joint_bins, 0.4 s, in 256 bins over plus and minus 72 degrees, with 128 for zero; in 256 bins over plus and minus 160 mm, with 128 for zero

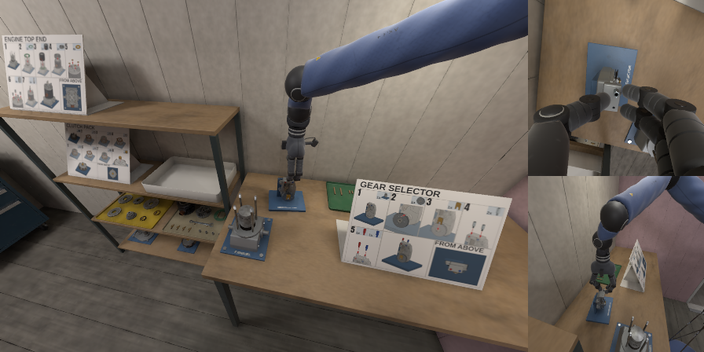R joints 123 10 -120 100 -61 28 -19, 733 67 1004, -1 0 -100, -95 -31 1, 14, tips 0 -19 177, 15 18 178, -15 17 178. Torso joints 624. Base. Camera 140 20 1452, 76 21 -62, 27 -96 0

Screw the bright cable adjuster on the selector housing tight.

135 125 119 131 140 131 57 23 128 128 128 128 128 128 128 128 128 127 128 128 128
